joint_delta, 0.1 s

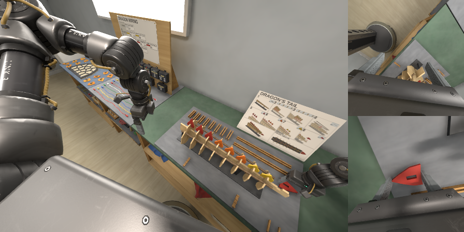R joints 65 59 -94 83 -63 -9 131, 460 -495 30, 0 0 -100, 34 94 0, 75. L joints 121 40 -113 135 -72 15 101, 401 260 322, 0 0 -100, 99 16 0, 110. Torso joints 885. Base. Camera 125 27 730, 63 23 -74, 34 -94 0

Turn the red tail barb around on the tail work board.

R493496499493508499496490 B500500500
